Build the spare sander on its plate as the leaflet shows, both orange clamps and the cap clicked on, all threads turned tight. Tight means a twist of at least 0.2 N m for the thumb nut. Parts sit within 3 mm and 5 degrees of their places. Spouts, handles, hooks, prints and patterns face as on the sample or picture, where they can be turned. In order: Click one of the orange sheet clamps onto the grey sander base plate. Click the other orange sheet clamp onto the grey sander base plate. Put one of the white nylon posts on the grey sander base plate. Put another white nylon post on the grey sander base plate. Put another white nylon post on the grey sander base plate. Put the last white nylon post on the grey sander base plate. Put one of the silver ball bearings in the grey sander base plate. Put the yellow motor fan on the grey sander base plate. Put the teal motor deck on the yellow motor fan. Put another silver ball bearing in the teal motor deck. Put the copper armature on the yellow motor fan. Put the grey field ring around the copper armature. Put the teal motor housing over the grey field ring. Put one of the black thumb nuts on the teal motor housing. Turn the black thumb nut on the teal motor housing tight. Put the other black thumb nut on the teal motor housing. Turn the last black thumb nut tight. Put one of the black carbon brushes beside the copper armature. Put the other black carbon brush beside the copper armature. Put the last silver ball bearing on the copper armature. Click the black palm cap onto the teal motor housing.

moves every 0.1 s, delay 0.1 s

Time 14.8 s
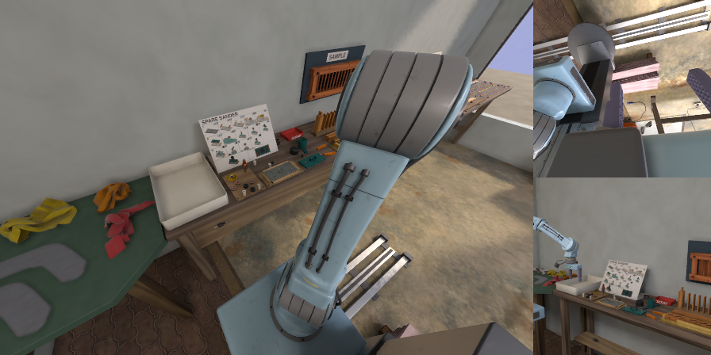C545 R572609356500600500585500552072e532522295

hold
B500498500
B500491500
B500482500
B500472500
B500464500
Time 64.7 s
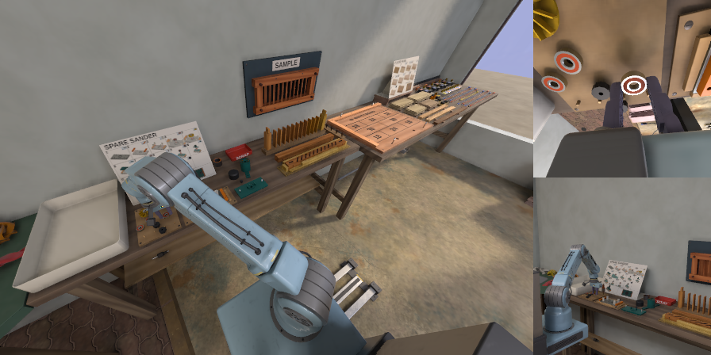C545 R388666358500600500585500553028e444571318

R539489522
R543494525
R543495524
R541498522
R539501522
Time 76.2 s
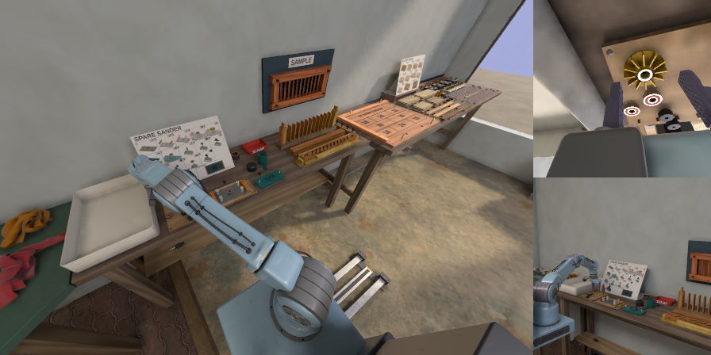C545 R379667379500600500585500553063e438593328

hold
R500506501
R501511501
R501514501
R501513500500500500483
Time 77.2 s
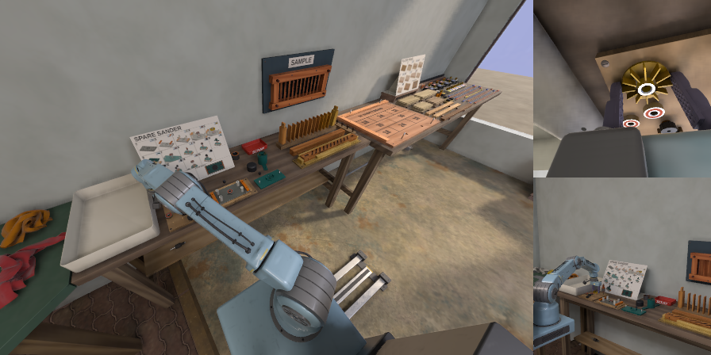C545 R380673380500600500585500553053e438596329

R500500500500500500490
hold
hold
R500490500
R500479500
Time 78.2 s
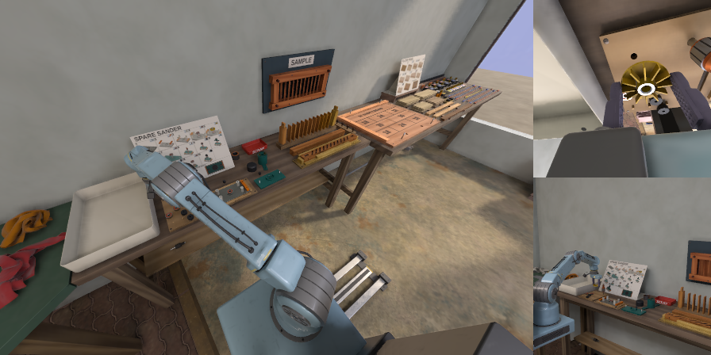C545 R382654380500600500585500553053e442584327

R542476508
R547490509
R549501510
R550509510501500499500
R549514510
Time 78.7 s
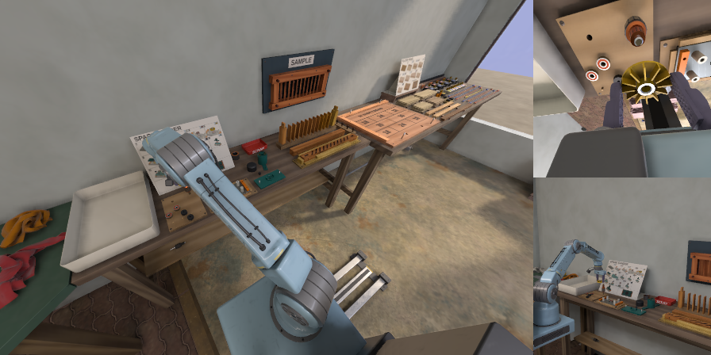C545 R405644384499600500585501553053e454564327

R548516510
R549517510
R547517510
R547518510
R545519510
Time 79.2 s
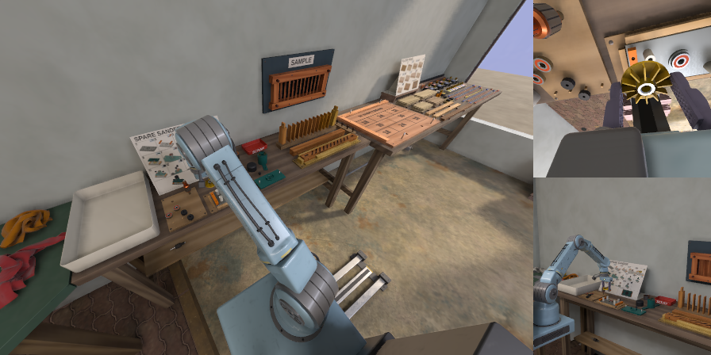C545 R431653389500600500585500553053e465556331

R539520508
R525521505
R511520502
R503512500
hold
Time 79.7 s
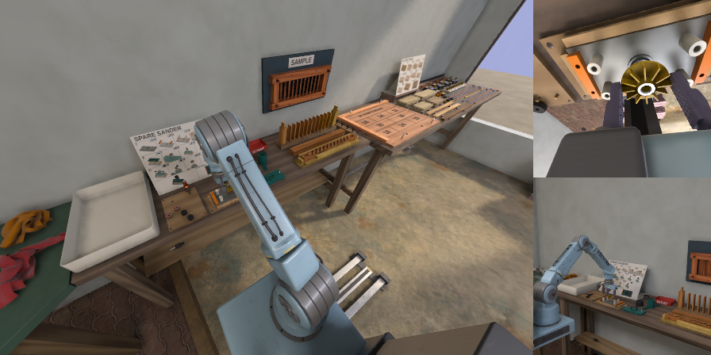C545 R448664393500600500585500553053e472557337

hold
R500505500
R500510499499500500500
R501511499
R501508500
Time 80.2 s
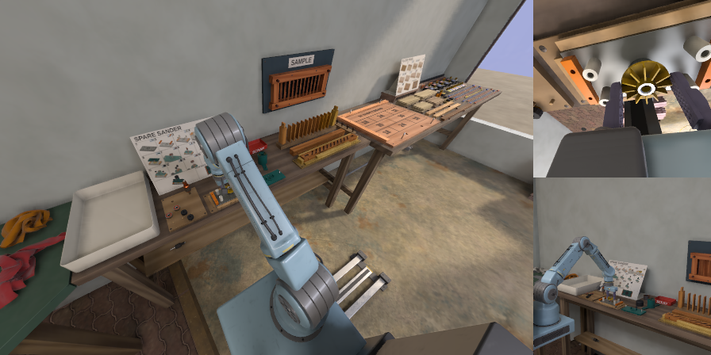C545 R448667392500600500585500553053e471559339

R500507500
R500509500
R500511500
R500512500
R500511500
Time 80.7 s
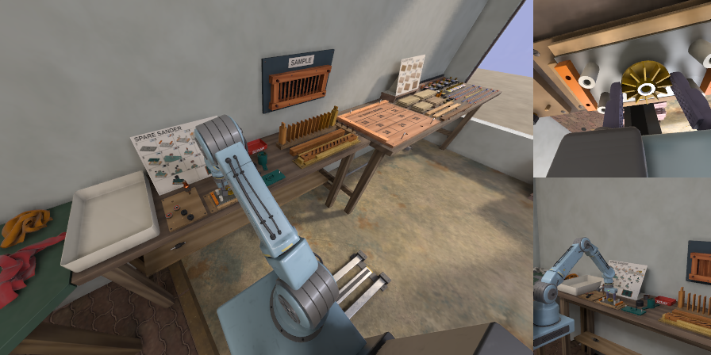C545 R448669393501600500585499553053e470561340

hold
R500506500
R500503500
R500502500
hold
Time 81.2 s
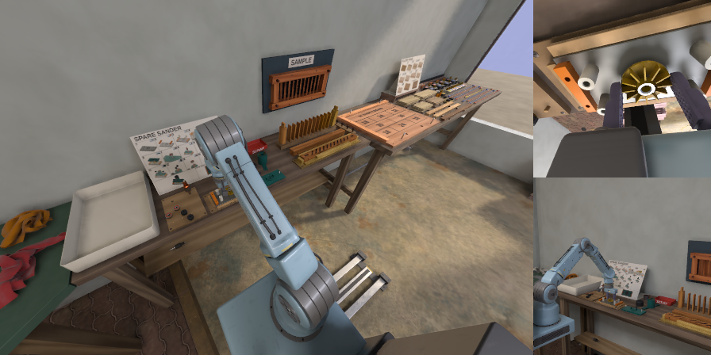C545 R448670392501600500585499553053e470561340

hold
R499501499500500501510
R499500499
hold
hold
hold
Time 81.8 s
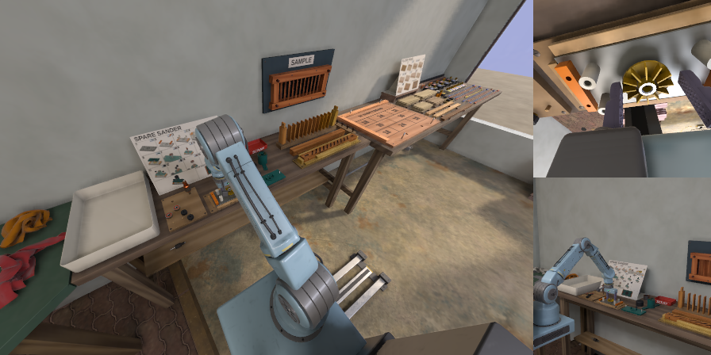C545 R448670392500600500585500553063e471560340

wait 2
R500491500
R502482501
R515478508
R530480516500499500494
R542488522
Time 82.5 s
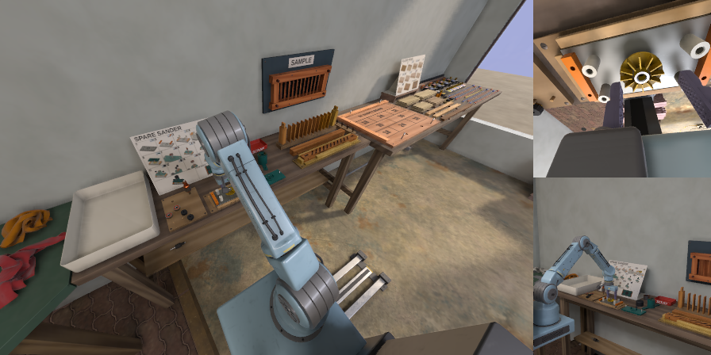C545 R451663393500600500585500553063e474557339

R545497523
R546502524500499500500
R546503524
R547503524e522506516
R546502524500499499500
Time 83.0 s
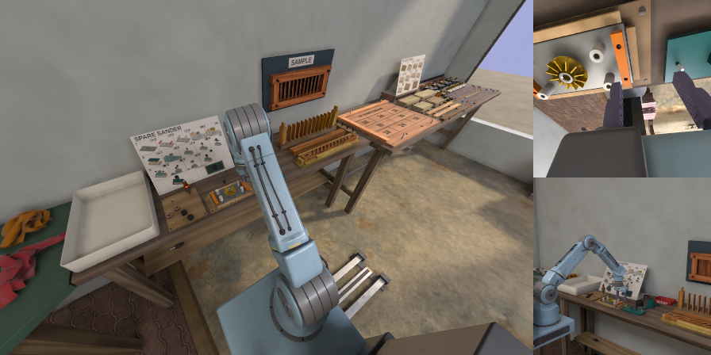C545 R475661406500600500584500554057e488556346

R546502524
R544503523
R531508517
R516510509
R506508503
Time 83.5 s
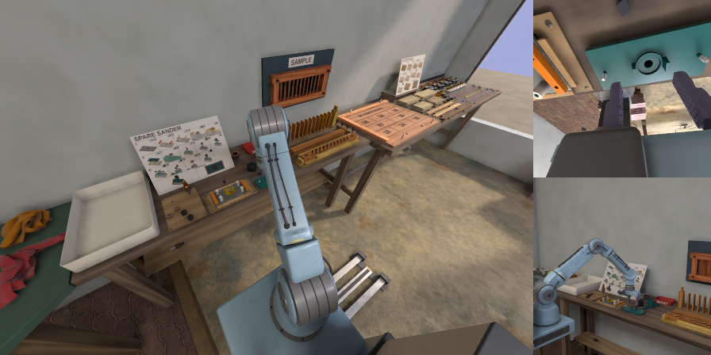C545 R497663417500600500583500555057e499560354

R503503501
hold
hold
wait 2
R500506500
R501513501
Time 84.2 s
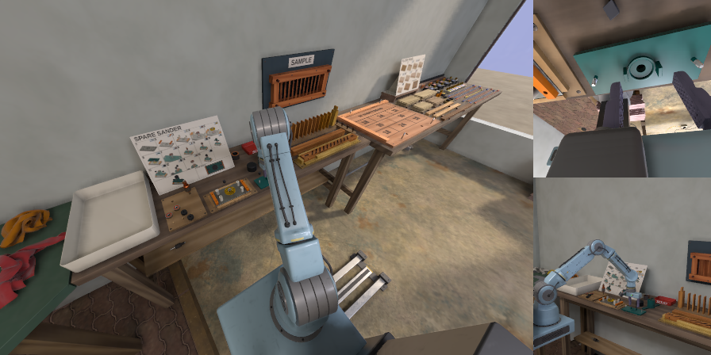C545 R499665418500600500583500555057e500561356

R501517501
R501515501501500501460
R501509500501500501460
R502503500500500500460
R501500500500500500460
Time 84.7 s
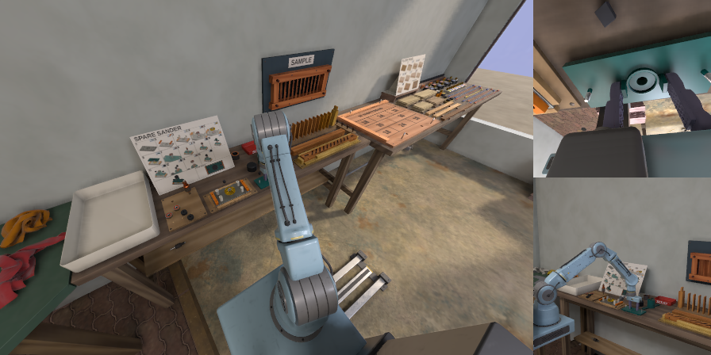C545 R500672418500600501583500555047e501565358

R500500501500500500490
R500500500500500500490
R500500500500500500490
hold
hold
R500491500
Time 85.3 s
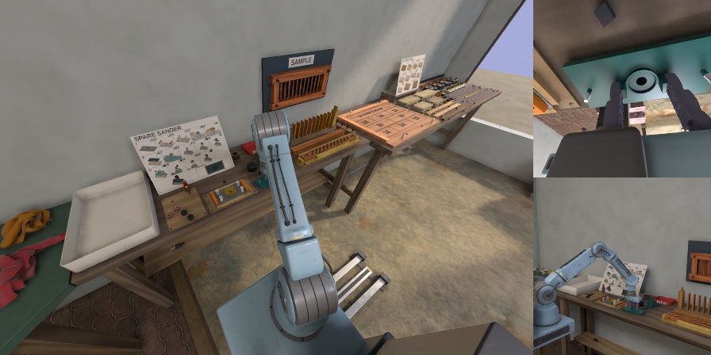C545 R500672418500600501583500555047e501565358

R497480498
R486470493
R474467487
R463474482
R457484478499500499500
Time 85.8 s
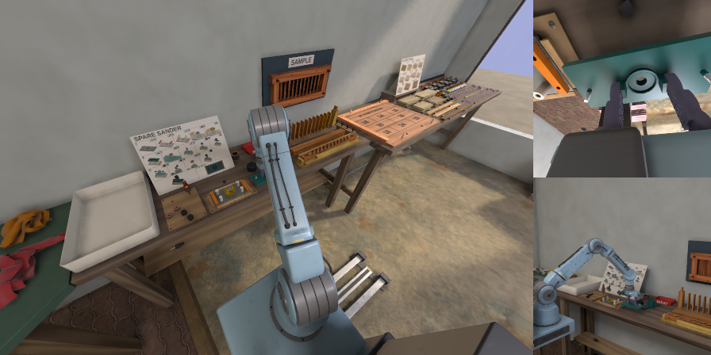C545 R494661415499600501584500555047e499558352

R453492476
R453495475500501500500
R453496476
R453497476
R454497476
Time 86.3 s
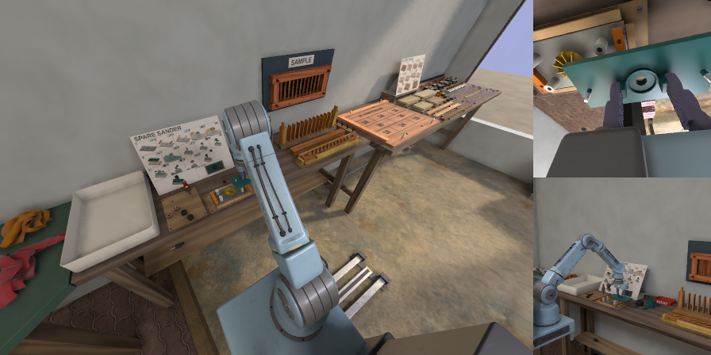C545 R469656403500600500584500554047e485553342

R458497478500501500500
R467501483
R479505489
R491505495
hold
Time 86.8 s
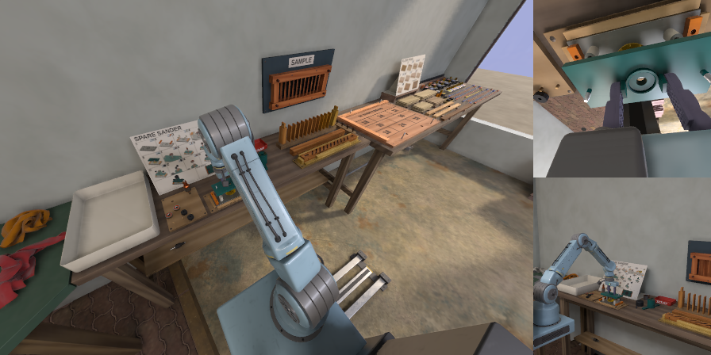C545 R450656393500600501585500553047e475553335

hold
hold
R500504500
R500509500
R499511500
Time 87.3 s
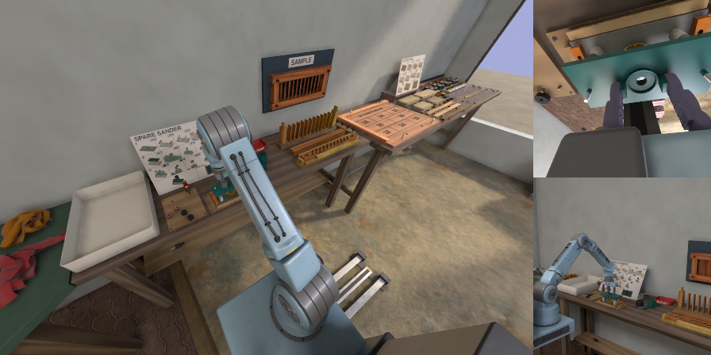C545 R449657393500600501585500553047e474554336

R500509500
R500508500
R500507500500501500500
R500506500
R500507500
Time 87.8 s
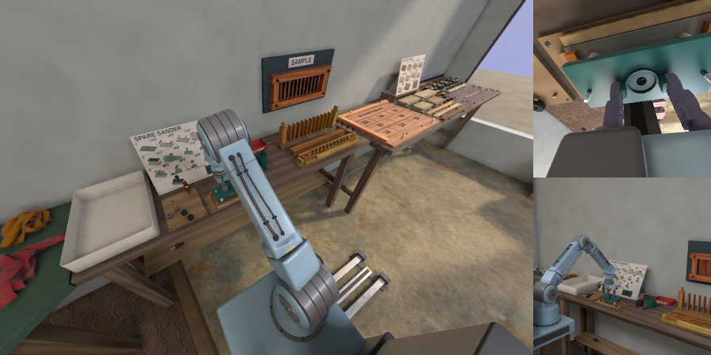C545 R449662393500600500585500553047e473556337

R500506500
hold
R500504500
R500502500500500500500
R500501500
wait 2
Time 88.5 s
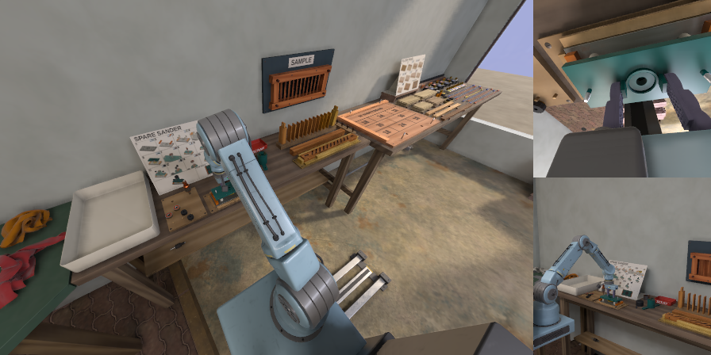C545 R449662393500600501585500553047e473556337

R500501499500500500510
R499500499
hold
hold
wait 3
R500491500
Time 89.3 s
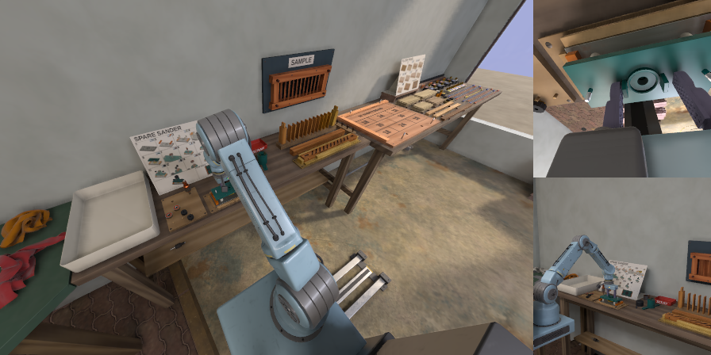C545 R449662393500600501585500553057e473556337

R498481499
R488474495
R476474490500500500482
R464485485e482499484
R457500483
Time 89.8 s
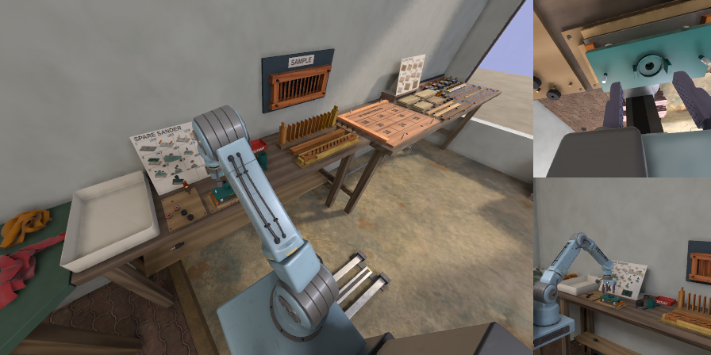C545 R443652391499600501585500553056e473552332

R454510482
R455513482
R454514481499499500500
R455514482
R455514482500500500500
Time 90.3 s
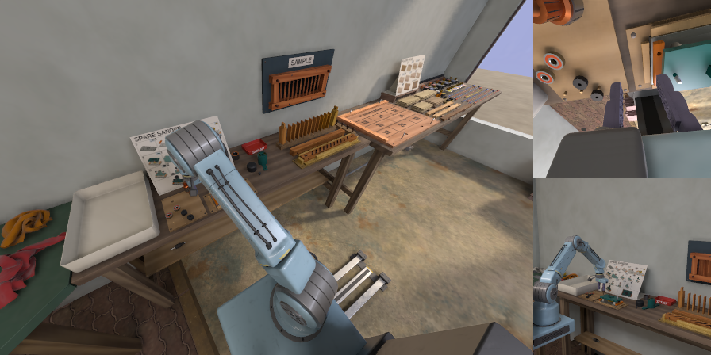C545 R419656381500600500585500553039e459559327

R455514481
R456514482
R459514483
R471515488
R484515494
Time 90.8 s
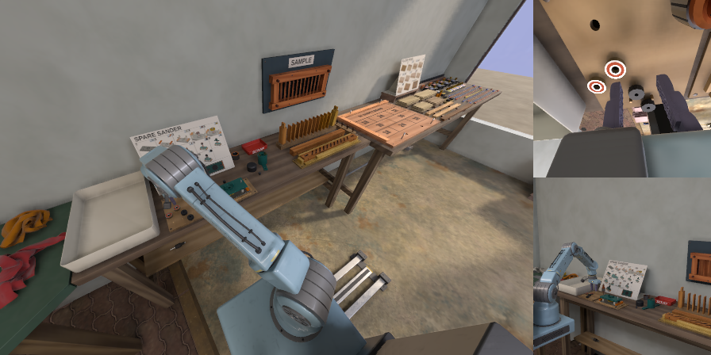C545 R395664372500600500585500553039e446572322

R494509498
hold
hold
hold
hold
hold
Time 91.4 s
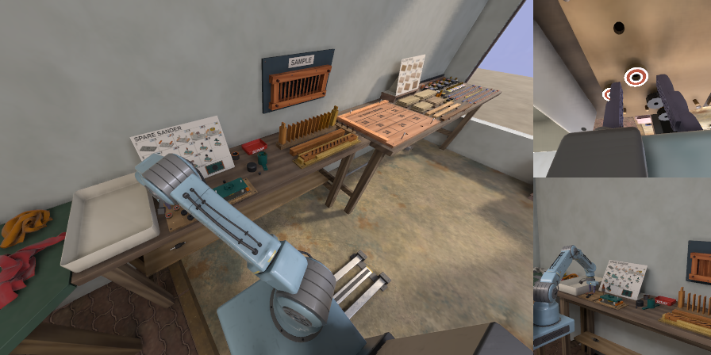C545 R391668370500600500585500553039e443576322

R500504500
R501508501
R501510501
R501509500500500500461
R501505500
R502502501
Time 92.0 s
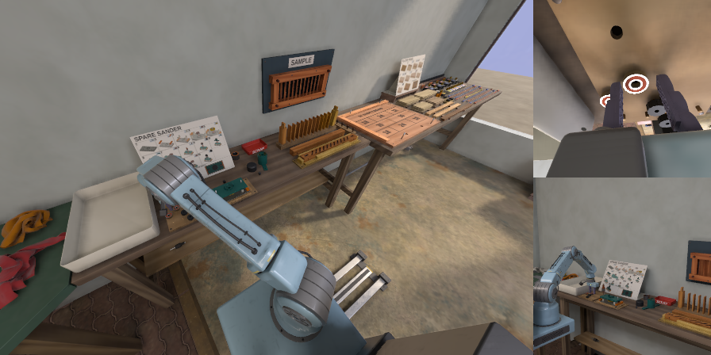C545 R391672370500600500585500553038e442578323

hold
R500500500
hold
hold
hold
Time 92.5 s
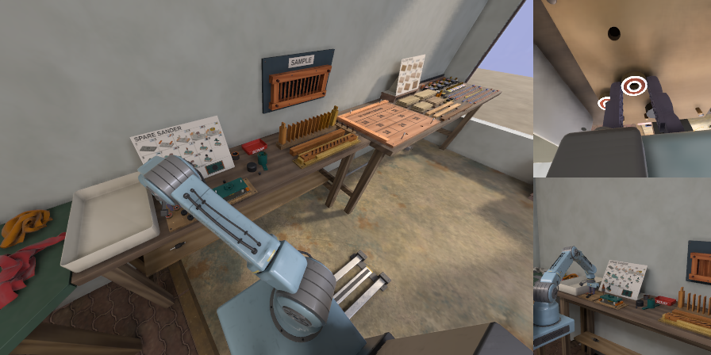C545 R392672371500600500585500553028e442578323

hold
R501490500
R505480502500502500500
R517471508500508500500
R530471515499515499500
R540477520499520499500
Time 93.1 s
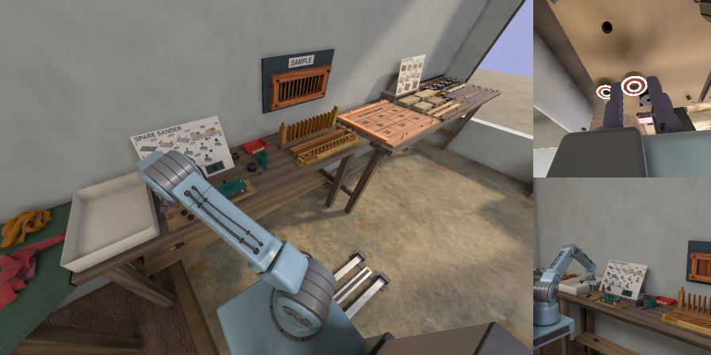C545 R395665372500600501587500549028e445572322

R545485521500523500500
R547489522500524500500
R549489523500525500500e516484504
R549490524500525499500
R548490523500525499500
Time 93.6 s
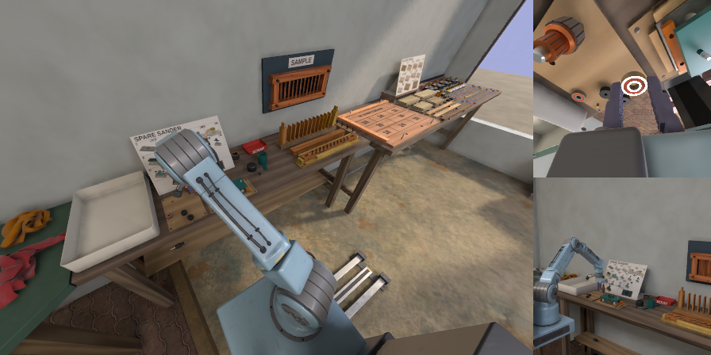C545 R419656383500600500600500508028e455561324

R548491523500524500500
R546492522500523500500
R543500520500522500500
R536509517500518500500
R522516511500511499500
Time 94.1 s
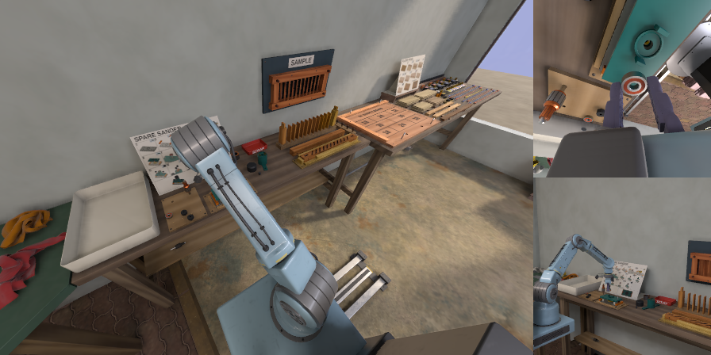C545 R445652395500600500593500464028e464556329

R510518505500505499500
R502513501500502500500
hold
hold
hold
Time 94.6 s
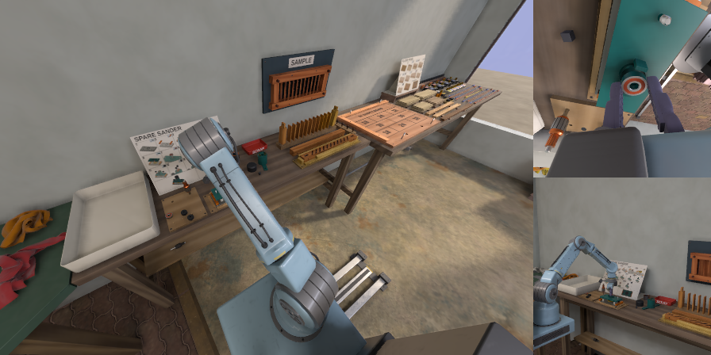C545 R451659398500600500588500453028e464560333

hold
R500504500
R500508500
R500509500
R500507500
R500507500
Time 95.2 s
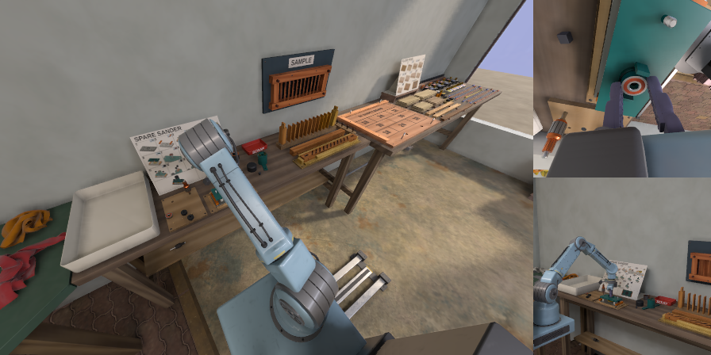C545 R451661398500600500588500453028e464561334

R500510500
R500511500
R500512500500500500500
R500512500
hold
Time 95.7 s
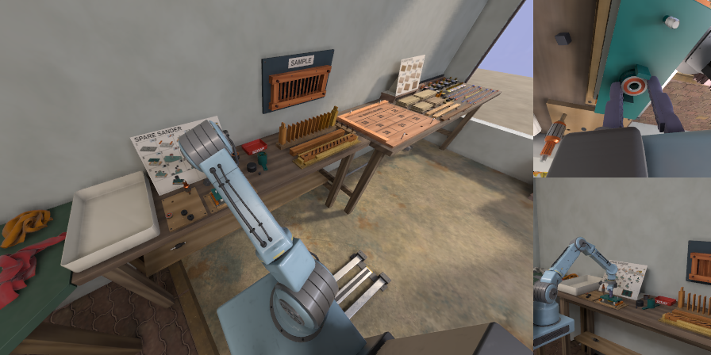C545 R451662398501600500588500453028e463562335

R500507500
R500503500
R500502500
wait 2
R499501500500500500511
R499500500
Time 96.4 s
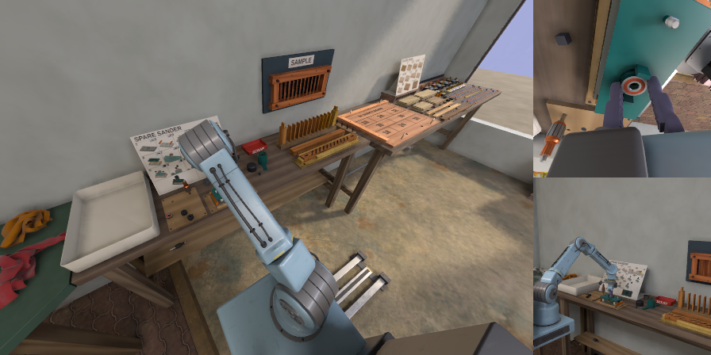C545 R451662398501600500588500453028e463561334

hold
hold
hold
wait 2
R497490501500499500500
R492480500500497500500
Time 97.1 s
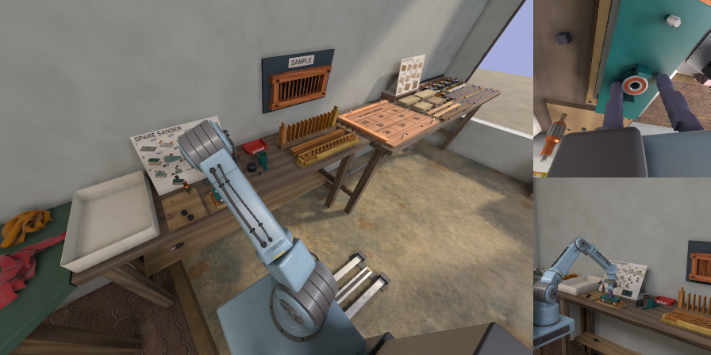C545 R451662398501600500588499453039e463561334

R480476499500491500500
R467479498500485500487
R459484497500482500500
R457488496500481500500
R457492496500481500500
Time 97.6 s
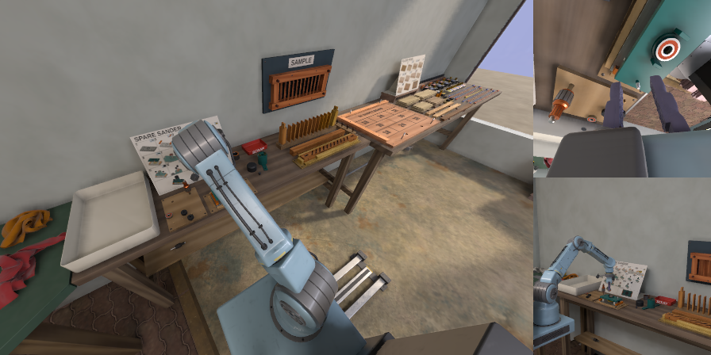C545 R435651397501600500597499475027e462560331

R458492497500481500500
R458491496500481501500
R458492496500481501500
R458492497500481500500
R460493497500482500500
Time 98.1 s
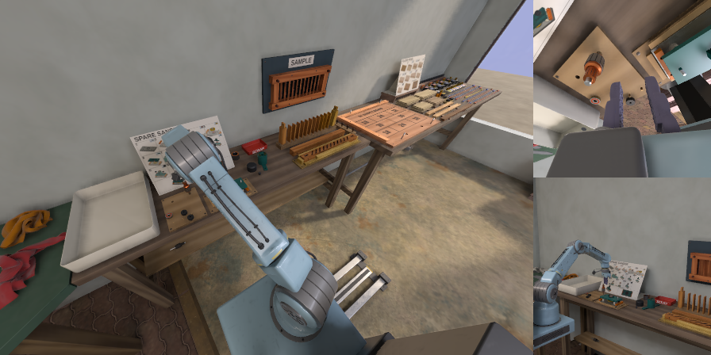C545 R412646395500600500599500511026e455567331

R469500498500486501500
R479506498500491501500
R490506499500496500500
hold
R500500500
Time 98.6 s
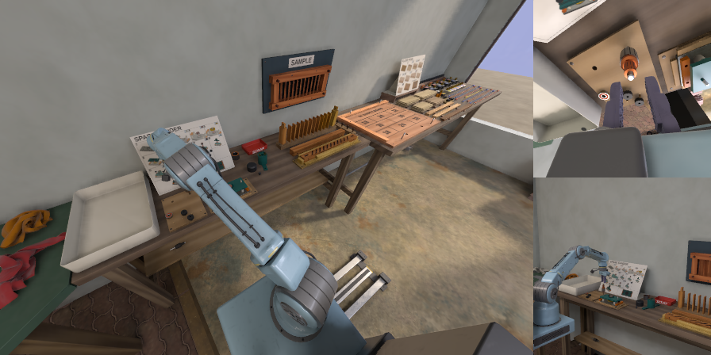C545 R400647394501600500596499530026e450576333

hold
R500501500
R501506500
R501511500
R501515500
R501517500
